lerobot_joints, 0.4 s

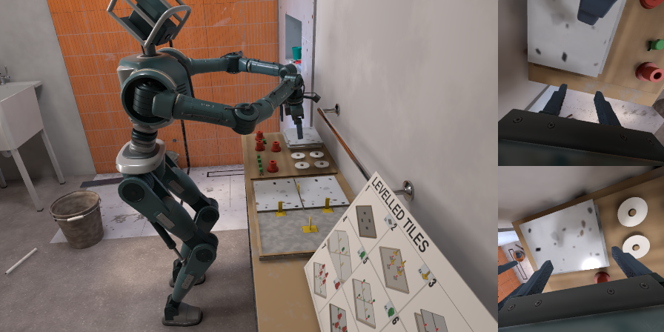R joints 73 5 -64 63 62 -91 54, 575 12 91, 13 14 -98, -4 -99 -15, 110. L joints 85 31 -89 74 86 -87 -47, 561 177 80, 1 -1 -100, -100 0 -1, 52. Torso joints 368. Base. Camera 323 -1336 635, 3 89 -46, 100 -6 -5
{"right_j1.pos": 72.8, "right_j2.pos": 4.7, "right_j3.pos": -64.3, "right_j4.pos": 62.8, "right_j5.pos": 62.3, "right_j6.pos": -91.2, "right_j7.pos": 54.1, "right_grip.pos": 100, "left_j1.pos": 85.4, "left_j2.pos": 30.6, "left_j3.pos": -88.8, "left_j4.pos": 73.7, "left_j5.pos": 86.4, "left_j6.pos": -86.8, "left_j7.pos": -46.9, "left_grip.pos": 47, "t1.pos": 367.9, "forward.pos": 0.0, "left.pos": 0.0, "turn_left.pos": 0.0}

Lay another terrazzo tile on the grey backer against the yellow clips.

{"right_j1.pos": 73.3, "right_j2.pos": -0.6, "right_j3.pos": -64.7, "right_j4.pos": 49.0, "right_j5.pos": 61.3, "right_j6.pos": -85.9, "right_j7.pos": 46.5, "right_grip.pos": 100, "left_j1.pos": 83.0, "left_j2.pos": 24.9, "left_j3.pos": -89.0, "left_j4.pos": 63.3, "left_j5.pos": 85.1, "left_j6.pos": -84.4, "left_j7.pos": -51.5, "left_grip.pos": 47, "t1.pos": 367.9, "forward.pos": 0.0, "left.pos": 0.0, "turn_left.pos": 0.0}
